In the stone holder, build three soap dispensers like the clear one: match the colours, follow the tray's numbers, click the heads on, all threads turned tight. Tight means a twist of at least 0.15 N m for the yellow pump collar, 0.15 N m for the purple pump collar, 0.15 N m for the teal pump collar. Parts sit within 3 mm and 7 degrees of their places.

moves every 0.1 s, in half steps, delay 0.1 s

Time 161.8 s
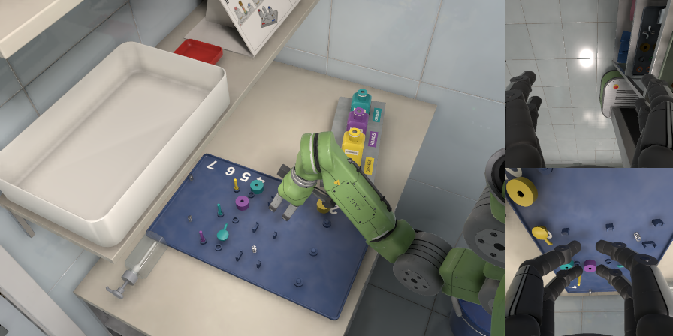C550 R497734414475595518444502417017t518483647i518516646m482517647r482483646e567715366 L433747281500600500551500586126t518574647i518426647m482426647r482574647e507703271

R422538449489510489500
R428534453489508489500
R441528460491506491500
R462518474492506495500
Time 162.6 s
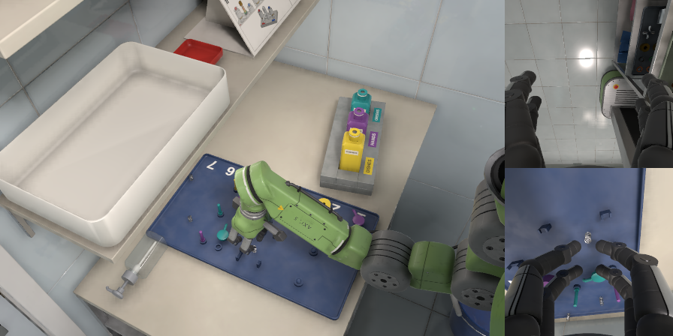C550 R479744402487599511438500422017t518483647i518516646m482517647r482483646e552713367 L433747281500600500551500586126t518574647i518426647m482426647r482574647e507703271

hold
hold
hold
R504498502
hold
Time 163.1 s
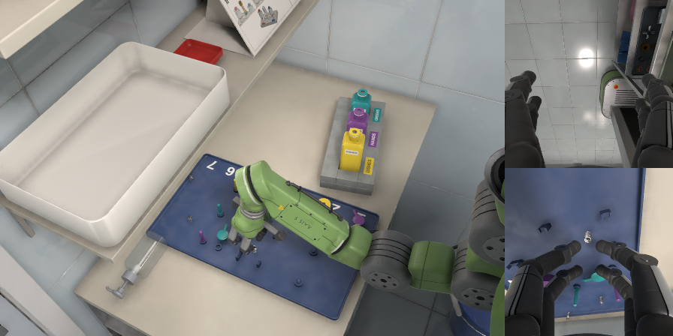C550 R479744402487599511438500422017t518483647i518516646m482517647r482483646e552713367 L433747281500600500551500586126t518574647i518426647m482426647r482574647e507703271

R502500502
hold
hold
R502504500
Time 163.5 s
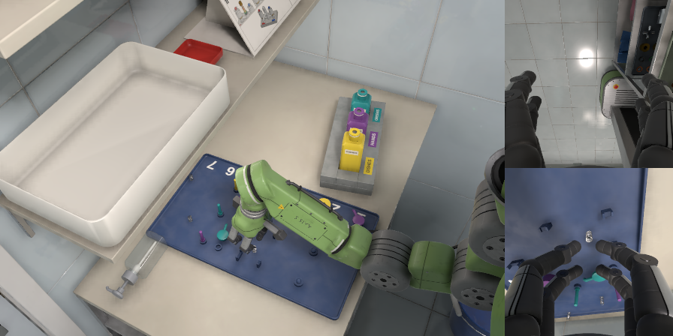C550 R479744402487599511438500422017t518483647i518516646m482517647r482483646e552713368 L433747281500600500551500586126t518574647i518426647m482426647r482574647e507703271

R500512500
R500524502
R498530504
R498528502
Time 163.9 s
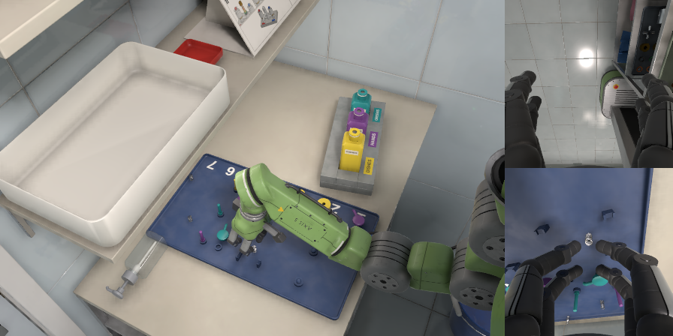C550 R478748403487599511438500422017t518483647i518516646m482517647r482483646e552716368 L433747281500600500551500586126t518574647i518426647m482426647r482574647e507703271

R500518502
R502508500
hold
R502498500
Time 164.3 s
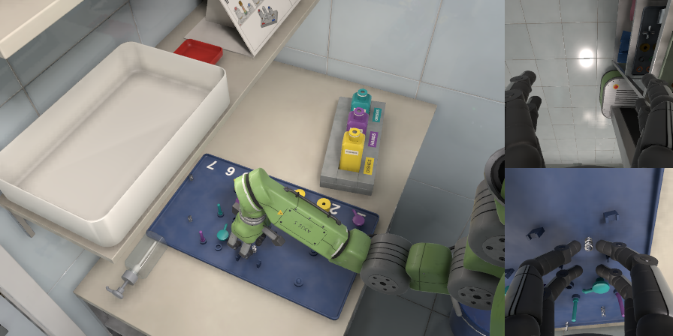C550 R478751403487599511438500422017t518483647i518516646m482517647r482483646e552717367 L433747281500600500551500586126t518574647i518426647m482426647r482574647e507703271

Rt500503500i500498500m500497500r500502500
Rt500505500i500496500m500495500r500505500
Rt500505500i500496500m500495500
Rt500505500i500496500m500494500r500505500
Rt500505500i500495500m500494500r500505500
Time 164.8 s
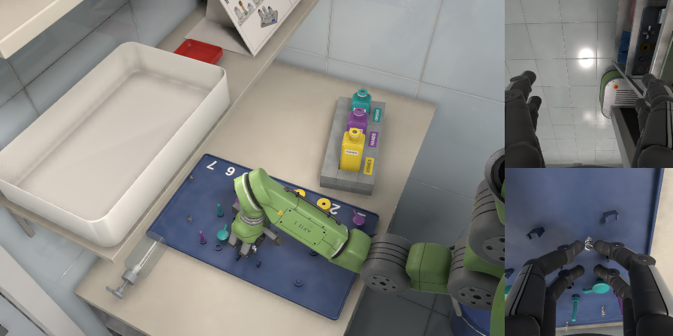C550 R478751403487599511438500422010t518488647i518514646m482513647r482487647e552717368 L433747281500600500551500586126t518574647i518426647m482426647r482574647e507703271

Rt500500499i500500501m500494500r500505500
Rt500499500i500500499m500494500r500505500
Ri500500499r500505500
Rt500504499i500494498m500496498r500503498
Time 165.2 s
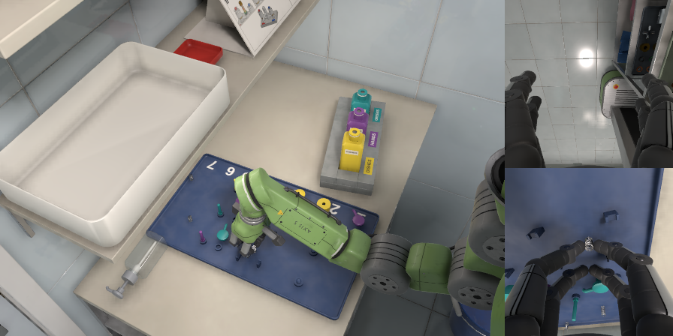C550 R478751403487599511438500422009t518488647i518513647m482507647r482492647e552717368 L433747281500600500551500586126t518574647i518426647m482426647r482574647e507703271

Rt500506498i500492498m500495497r500504497
hold
hold
R502486500
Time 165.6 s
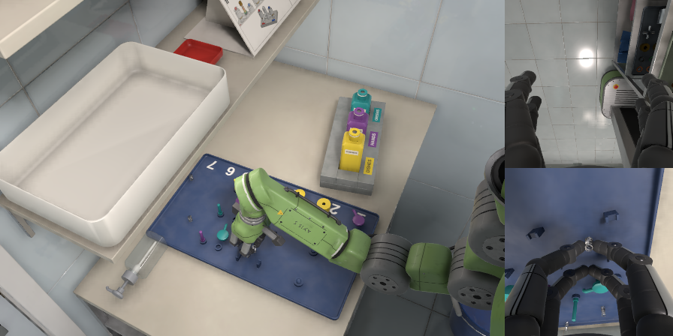C550 R478751403487599511438500422006t518489647i518512647m482505646r482492646e552717368 L433747281500600500551500586126t518574647i518426647m482426647r482574647e507703271

R506474503
R515462515500498500500
R525456532500496500500
R543456554500494500500
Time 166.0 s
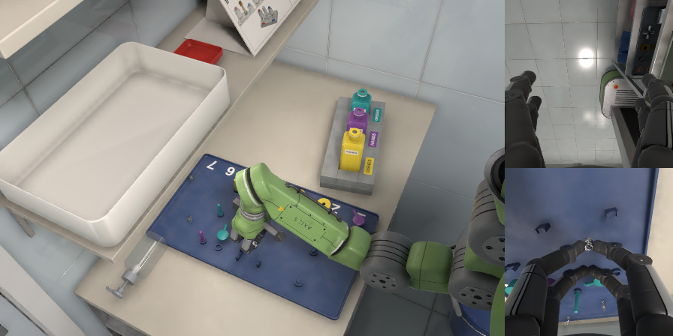C550 R479746404486598511438500421006t518489647i518512647m482505646r482492646e552715368 L433747281500600500551500586126t518574647i518426647m482426647r482574647e507703271

R556460571500492500500
R563466582500492500500
R564470586500490500500
R565472584500490498500
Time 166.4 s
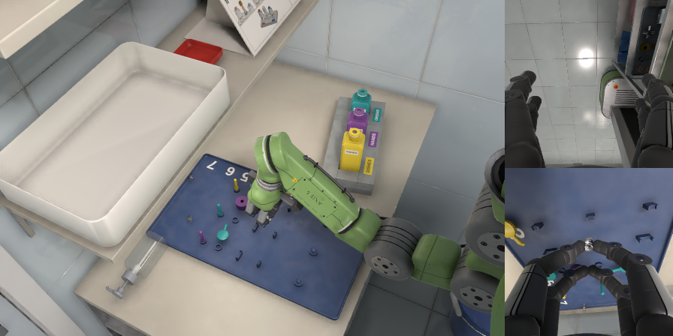C550 R489738418485598510442500418006t518489647i518512647m482505646r482492646e556710374 L433747281500600500551500586126t518574647i518426647m482426647r482574647e507703271

R565472584500492498500
R563472584502492500500
R562474586502490500500
R564474586500490500500
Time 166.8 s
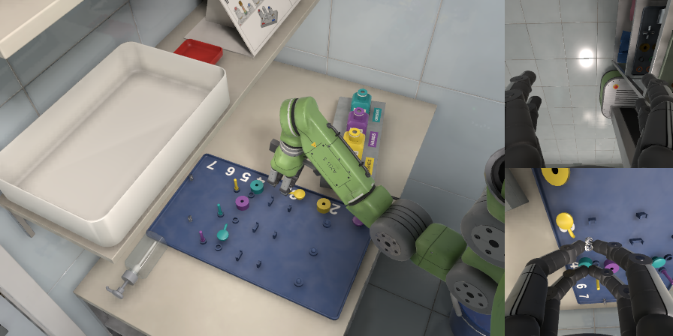C550 R502732437485598508448499414006t518489647i518512647m482505646r482492646e559705381 L433747281500600500550500586126t518574647i518426647m482426647r482574647e507703271

R565472584500492500500
R565474584502492498500
R563476584502492498500
R563474584502490500500
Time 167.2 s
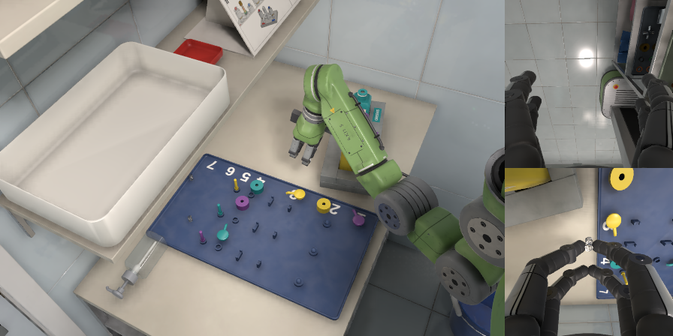C550 R518726458485599507455499411006t518489647i518512647m482505646r482492646e563696395 L433747281500600500551500586126t518574647i518426647m482426647r482574647e507703271

R562474586502490500500
R562474586502492500500
R562476586502492500500e518454562
R563476584502492500500e520452562
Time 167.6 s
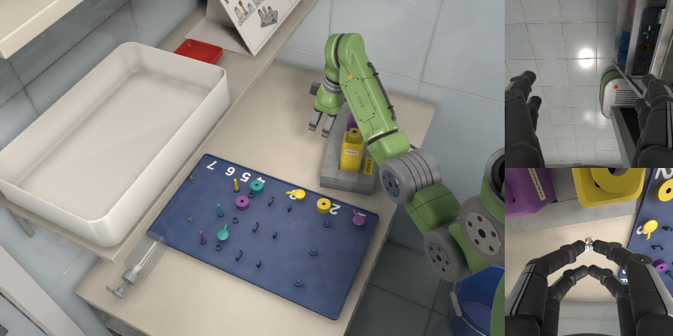C550 R529722474484599506461499408006t518489647i518512647m482505646r482492646e566690405 L433747281500600500551500586126t518574647i518426647m482426647r482574647e507703271

R565476584502492500500e520452564
R567480582502490500500e524454566
R567482580502490500500e524452564
R563488574502492500500e525452557
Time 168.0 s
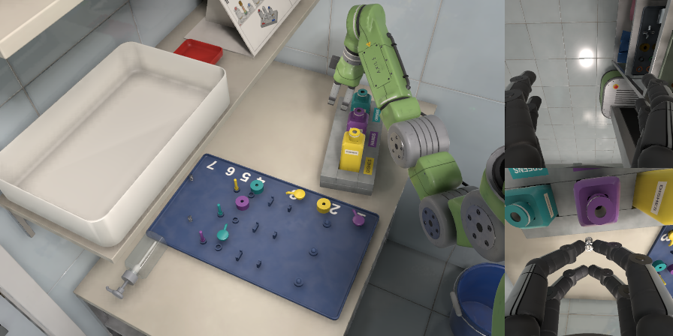C550 R543717493484599504468499405006t518489647i518512647m482505646r482492646e571679419 L433747281500600500550500586126t518574647i518426647m482426647r482574647e507702271

R556490563504494500500e524454546
R542494544504496500500
R526496524
R511498509502498498500
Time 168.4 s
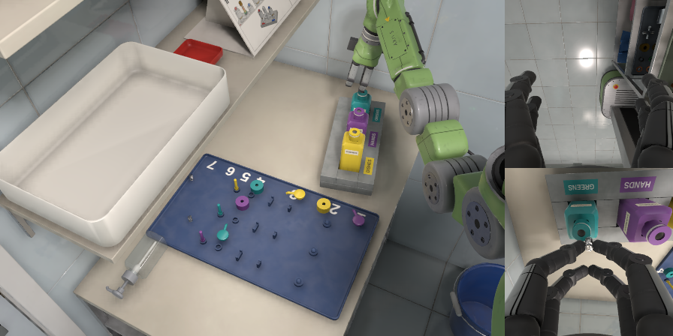C550 R555716507483598504473499404006t518489647i518512647m482505646r482492646e576669429 L433747281500600500551500586126t518574647i518426647m482426647r482574647e507702271

R502496500
R498496498502500500500
hold
R500500496
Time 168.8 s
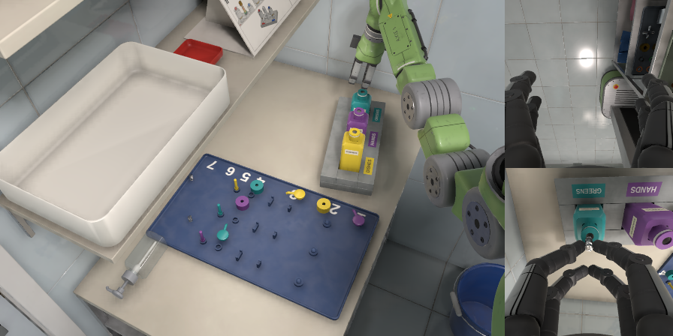C550 R556715509483599504473500404006t518489647i518512647m482505646r482492646e577667430 L433747281500600500550500586126t518574647i518426647m482426647r482574647e507702271

R500508496
R498516496
R496518498
R498516498t500503499i500495498m500497499r500503499
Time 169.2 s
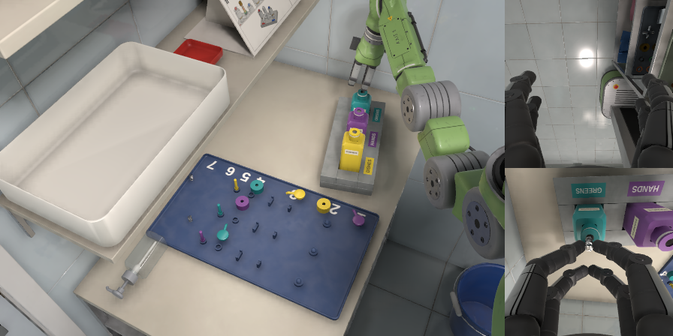C550 R556717509483598505473500404006t518489647i518512647m482505646r482492646e577669430 L433747281500600500551500586126t518574647i518426647m482426647r482574647e507702271

R500508496t500501500i500498500m500499500r500501500
Rt500499500i500501500m500501500r500499500
Rt500499500m500501500r500499500
Rt500498500i500502500m500502500r500498500
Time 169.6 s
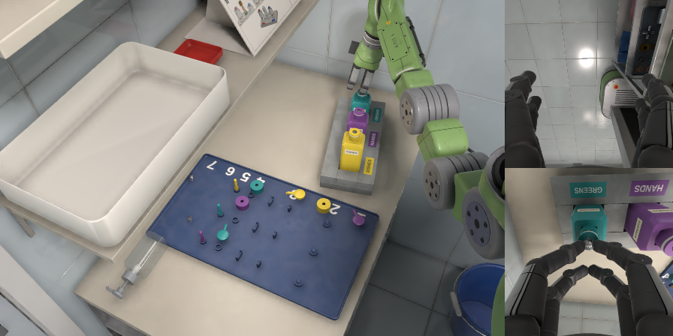C550 R556720509483598504473500404008t518489647i518512647m482506647r482492646e576671430 L433747281500600500551500586126t518574647i518426647m482426647r482574647e507702271

Rt500497500i500503500m500503500r500497500
Rt500495500i500505500m500507500r500494500
Rt500497500i500503500m500509500r500494500
hold
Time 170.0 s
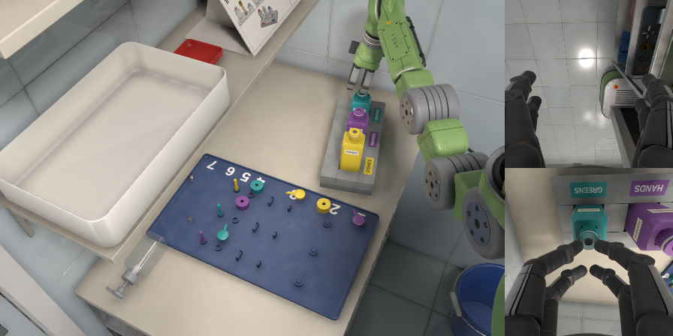C550 R556720509483598504473500404014t518485647i518515647m482509647r482489646e576671430 L433747281500600500551500586126t518574647i518426647m482426647r482574647e507702271

hold
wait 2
Rr500499500
hold
R501496494
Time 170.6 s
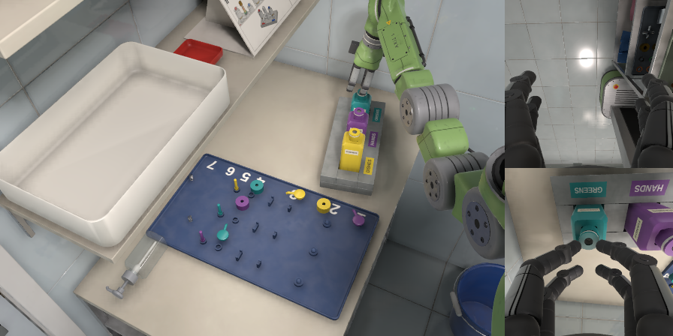C550 R556720509483598504473500404017t518483647i518517647m482516647r482484646e576671430 L433747281500600500551500586126t518574647i518426647m482426647r482574647e507702271

hold
R501498494
hold
hold
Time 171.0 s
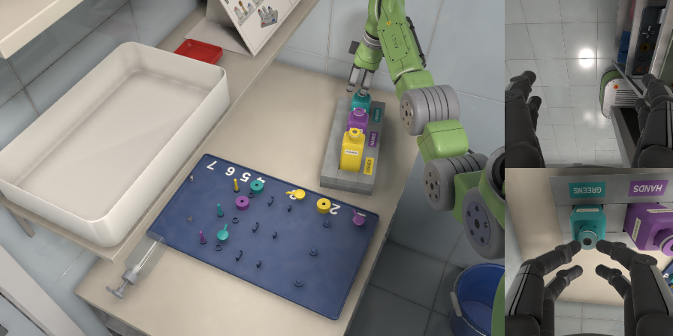C550 R555720508483598505473500404017t518483647i518517647m482516647r482483646e576671430 L433747281500600500551500586126t518574647i518426647m482426647r482574647e507702271

R502484496
R503474494m500501500
R495470489
R479476484500504502500
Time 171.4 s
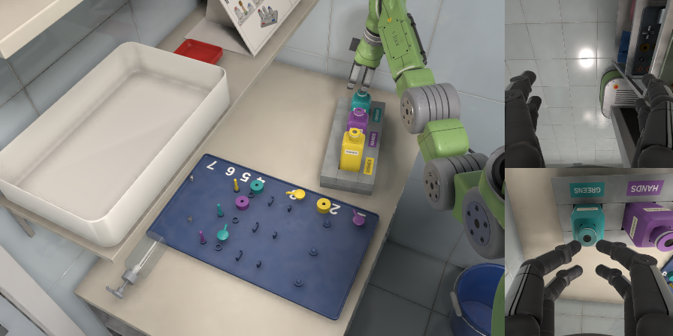C550 R556717508483598505473500404017t518483647i518517647m482517647r482483646e577670430 L433747281500600500551500586126t518574647i518426647m482426647r482574647e507702271

R456488474501506506500
R437504468503508508500
R417520460503508508500
R408530457503510508500
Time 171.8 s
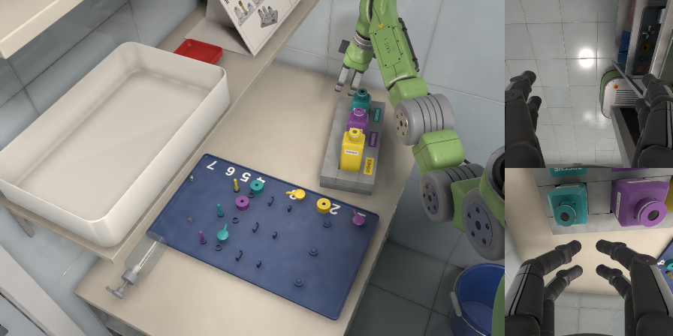C550 R545716503479598507468500405017t518483647i518517647m482517647r482483646e573674426 L433747281500600500550500586126t518574647i518426647m482426647r482574647e507702271

R404534457503510510500
R406534457503508512500
R406534457503508510500
R406534457505508511500
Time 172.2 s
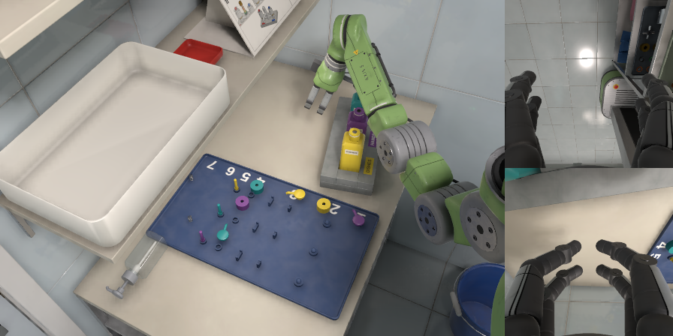C550 R524723494473596511462500407017t518483647i518517647m482517647r482483646e566686419 L433747281500600500551500586126t518574647i518426647m482426647r482574647e507702271

R404532455505508511500
R406532455505510512500
R406532455505510512500
R406532455505508511500
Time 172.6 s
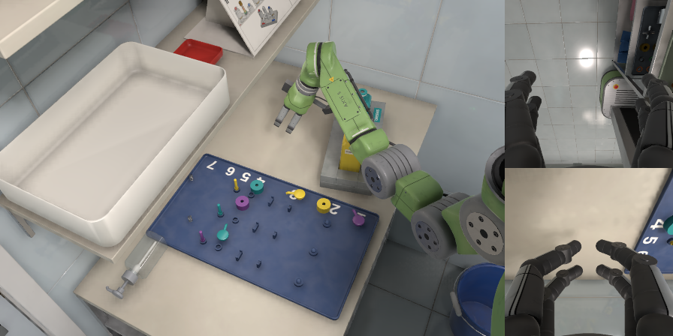C550 R503731485467593516456500410017t518483647i518517647m482517647r482483646e558696411 L433747281500600500551500586126t518574647i518426647m482426647r482574647e507702271

R404528455505508511500
R404526455505510511500
R404524455507510511500
R402522455507508511500
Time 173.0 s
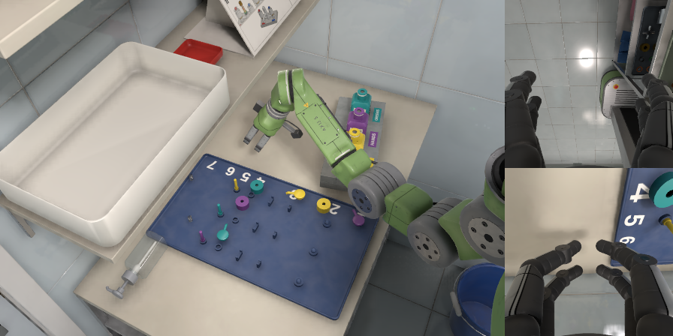C550 R482737476462590522450500414017t518483647i518517647m482517647r482483646e551703403 L433747281500600500551500586126t518574647i518426647m482426647r482574647e507702271

R402518457505510511500
R399512459505510511500
R399510459507510509500
R401508459507510509500
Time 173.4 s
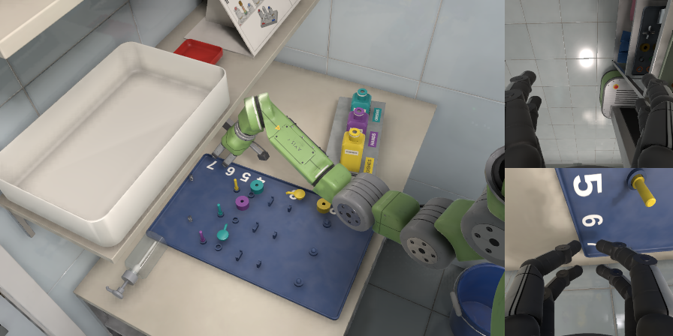C550 R460741467458586529444500417017t518483647i518517647m482517647r482483646e542704397 L433747281500600500551500586126t518574647i518426647m482426647r482574647e507702271

R407506461505508509500
R419504466505508507500
R442502475504506504500
R467500485
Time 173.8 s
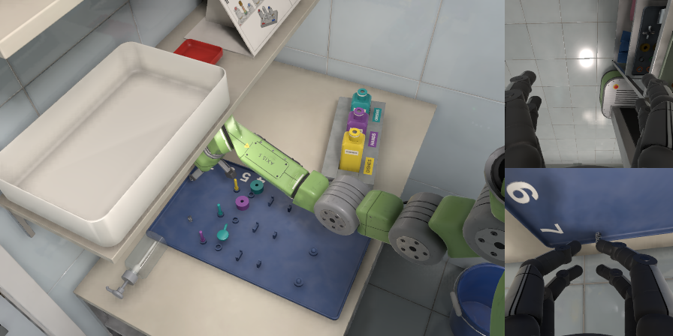C550 R440743459456583535438500421017t518483647i518517647m482517647r482483646e532700393 L433747281500600500551500586126t518574647i518426647m482426647r482574647e507702271

R487498493502500502500
R498498498502500502500
hold
hold
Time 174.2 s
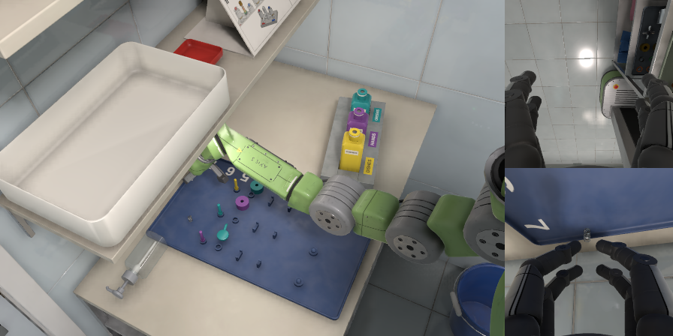C550 R437743458455582536438500422017t518483647i518517647m482517647r482483646e529699392 L433747281500600500550500586126t518574647i518426647m482426647r482574647e507702271

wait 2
R504498502
hold
R504500502
R504500500
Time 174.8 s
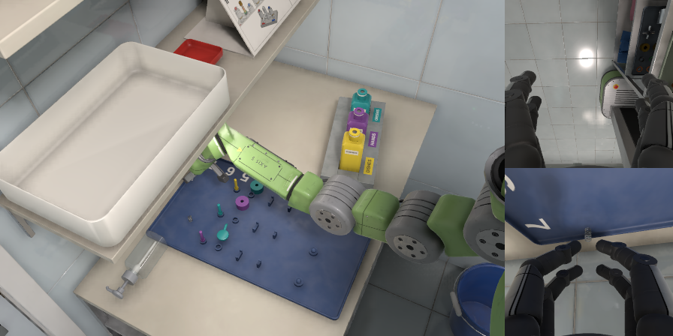C550 R437743458455582536438500422017t518483647i518517647m482517647r482483646e529699392 L433747281500600500550500586126t518574647i518426647m482426647r482574647e507702271

hold
hold
R500502500
R496510504
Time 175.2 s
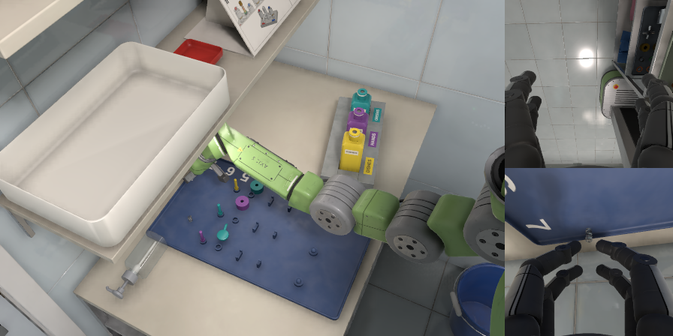C550 R437744459455582536438500422017t518483647i518517647m482517647r482483646e529699393 L433747281500600500551500586126t518574647i518426647m482426647r482574647e507702271

R491518507
R489524511
R491522509
R495514506
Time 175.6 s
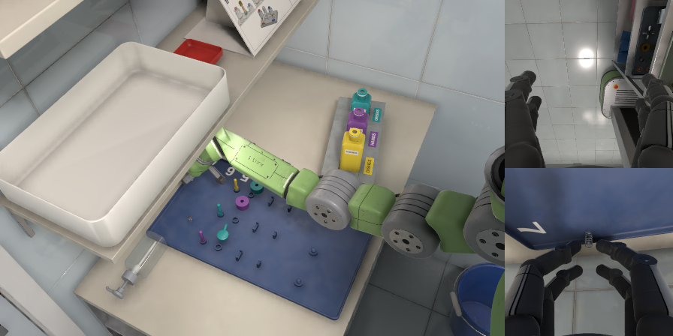C550 R435748461455582535438500422017t518483647i518517647m482517647r482483646e527696394 L433747281500600500551500586126t518574647i518426647m482426647r482574647e507702271

hold
R502498498
hold
R502498498t500504500i500496500m500497500r500502501
Rt500506500i500494500m500495500r500504501
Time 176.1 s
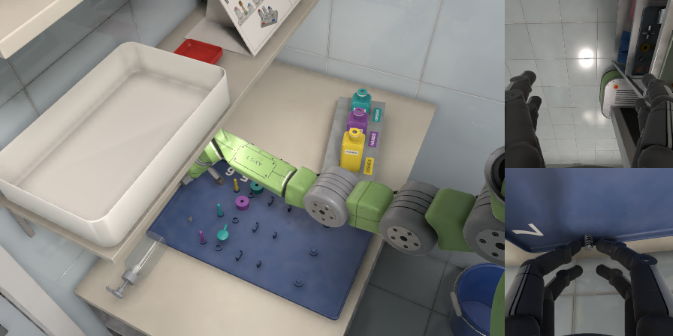C550 R434749461455582536438500422016t518484647i518516647m482517647r482484646e526694395 L433747281500600500551500586126t518574647i518426647m482426647r482574647e507702271

Rt500506499i500494499m500495500r500505500
Rt500506500i500493500m500494500r500506500
Rt500501500i500498500m500494500r500506500
Rm500494500r500506500
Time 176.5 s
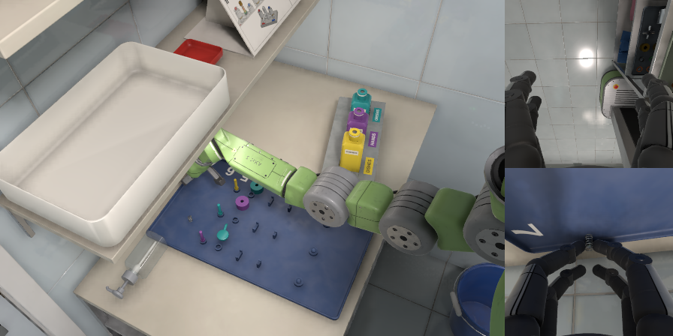C550 R434749461455582536438500422007t518489648i518512648m482511647r482489647e526694395 L433747281500600500551500586126t518574647i518426647m482426647r482574647e507702271

Rm500494500r500506500
Rt500506498i500493497m500497498r500504498
Rt500507497i500491497m500496497r500504497
Rt500507497r500504497
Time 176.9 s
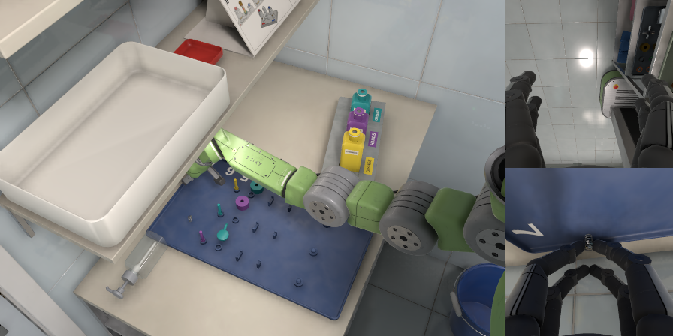C550 R434749461455582536438500422006t518489647i518512647m482507647r482493647e526694395 L433747281500600500551500586126t518574647i518426647m482426647r482574647e507702271

Rt500506498
hold
hold
R504486498
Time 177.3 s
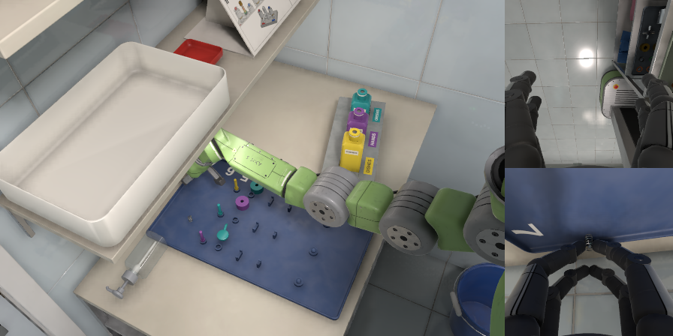C550 R434749461455582536438500422006t518490647i518512648m482507646r482494646e526694395 L433747281500600500551500586126t518574647i518426647m482426647r482574647e507702271

R506474501
R522462502500498500500
R544456506500496500500
R571460511500494502500
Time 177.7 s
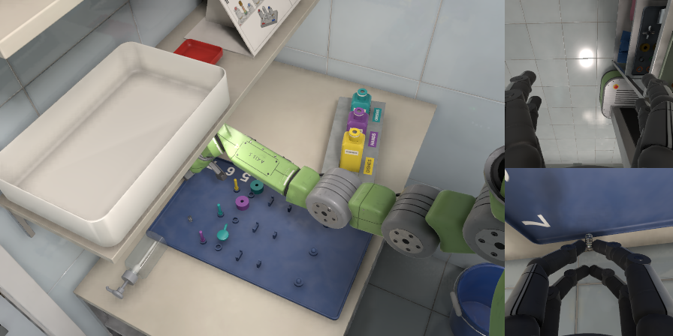C550 R438742462455582535439500421006t518490647i518512648m482507646r482494646e530698394 L433747281500600500551500586126t518574647i518426647m482426647r482574647e507702271

R591466514502492502500
R605472518502490500500
R609474520500488500500
R609474520498488500500
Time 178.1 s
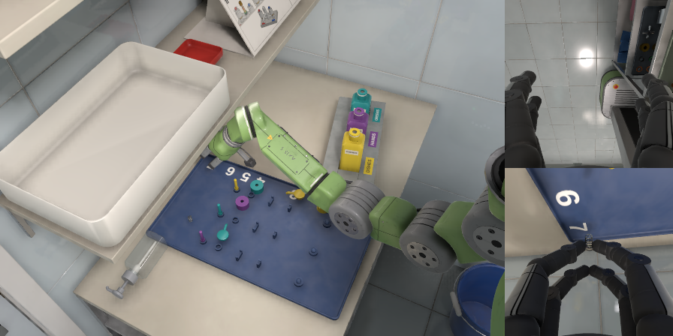C550 R456736465452581533444500417006t518490647i518512648m482507646r482494646e540706394 L433747281500600500550500586126t518574647i518426647m482426647r482574647e507702271

R607472520500490500500
R605468520500490500500
R604466522498490498500
R604464522498490498500
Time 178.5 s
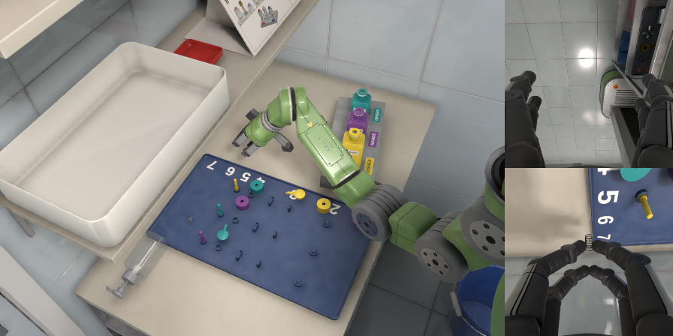C550 R478730469449581529450500413006t518490647i518512648m482507646r482494646e552711395 L433747281500600500550500586126t518574647i518426647m482426647r482574647e507702271

R606466522498490498500
R607466520500490498500
R605464520500488498500
R605464520498488498500
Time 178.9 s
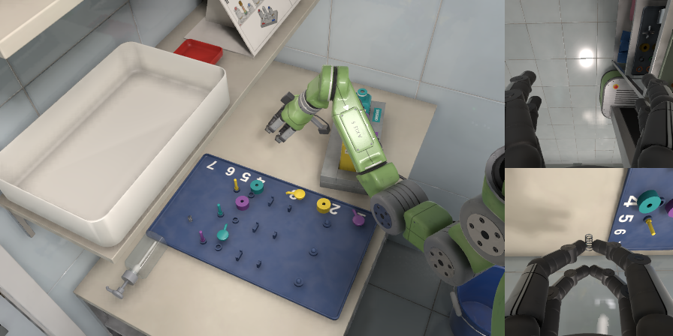C550 R500723473447581525457500410006t518490647i518512648m482507646r482494646e563711398 L433747281500600500550500586126t518574647i518426647m482426647r482574647e507702271

R604464522498490498500
R604466522500490500500
R607466520500490500500
R607466518498490498500
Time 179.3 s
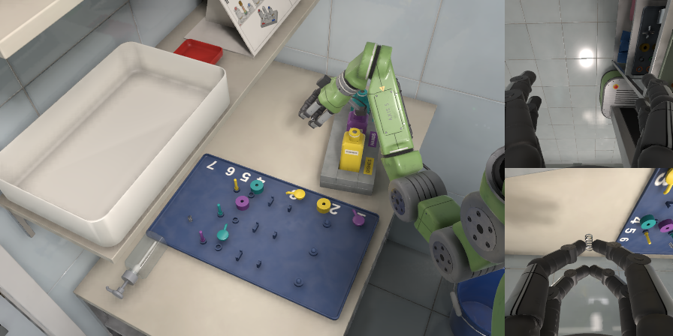C550 R522716478446581521464500407006t518490647i518512648m482507646r482494646e572707402 L433747281500600500551500586126t518574647i518426647m482426647r482574647e507702271

R603466517498490498500
R597474519500490498500
R587480516500492500500
R563488510500494500500
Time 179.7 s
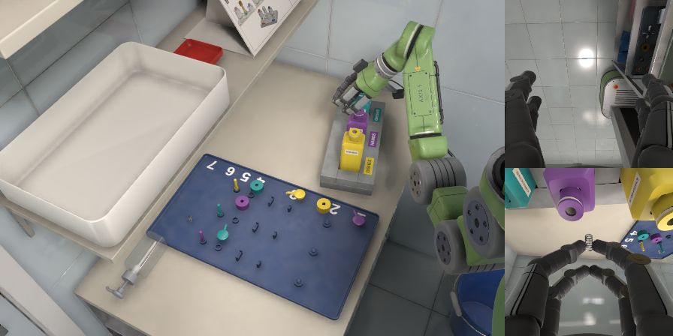C550 R544710482445582517471500404006t518490647i518512648m482507646r482494646e582701407 L433747281500600500550500586126t518574647i518426647m482426647r482574647e507702271

R538494505
R518498502500498498500
Re500488496 Le498502500
hold
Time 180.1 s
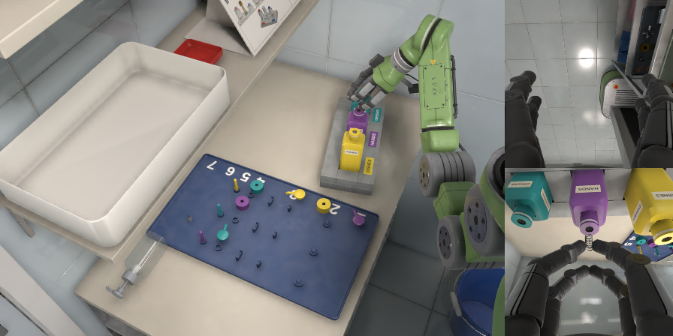C550 R551709484445582515473500404006t518490647i518512648m482507646r482494646e586697409 L433747281500600500551500586126t518574647i518426647m482426647r482574647e507703271

hold
R498508496
R498516496
R498520498
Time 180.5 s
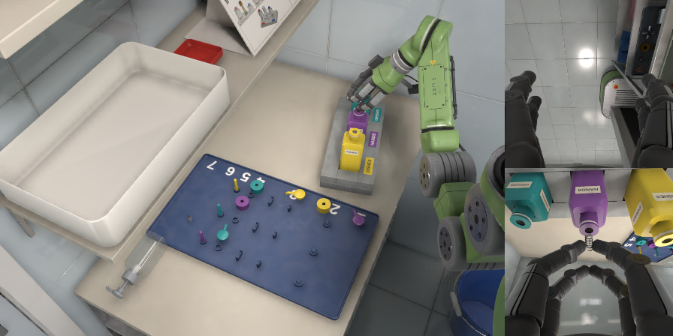C550 R551710484445582515473500404006t518490647i518512648m482507646r482494646e586697408 L433747281500600500551500586126t518574647i518426647m482426647r482574647e507703271

R500516498t500505498i500493498m500497499r500503499
Rt500502500i500498500m500499500r500501500
Rt500499500i500501500m500501500r500499500
R502498498t500499500m500501500r500499500
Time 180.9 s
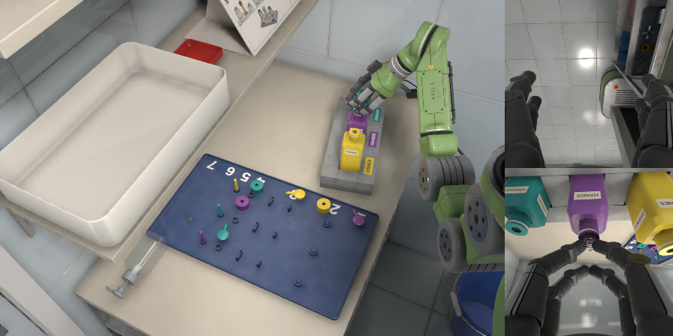C550 R550713484445582515473500404007t518489648i518512648m482507646r482493646e586700407 L433747281500600500551500586126t518574647i518426647m482426647r482574647e507703271

Rt500498500i500502500m500502500r500498500
Rt500497500i500502500m500503500r500497500
Rt500495499i500506499m500506500r500493500
Rm500507500r500493500
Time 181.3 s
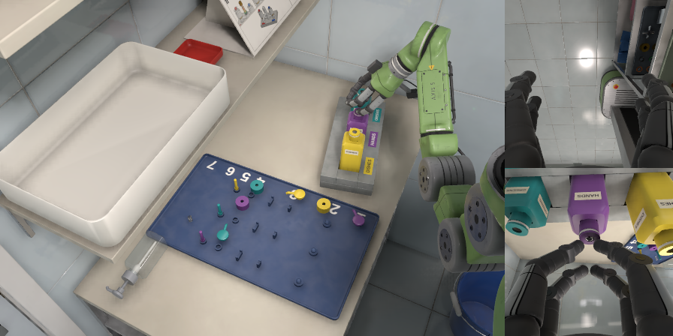C550 R551713484445582515473500404012t518486648i518514648m482510646r482491646e586700407 L433747281500600500551500586126t518574647i518426647m482426647r482574647e507703271

Ri500503499r500494500
Ri500500499
Rm500502501
Ri500499500
Ri500499500
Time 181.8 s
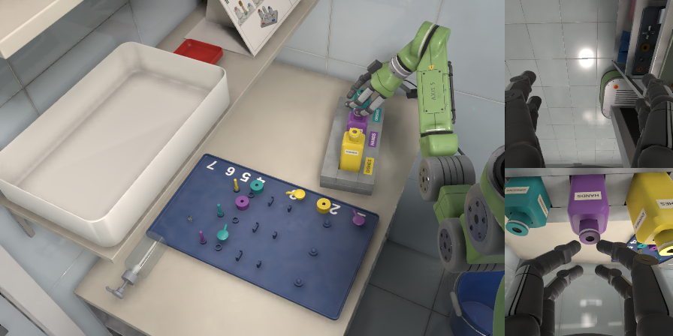C550 R551713484445582515473500404018t518483647i518517647m482517647r482484646e586700407 L433747281500600500551500586126t518574647i518426647m482426647r482574647e507703271

hold
hold
hold
R500498496
hold
R498498496
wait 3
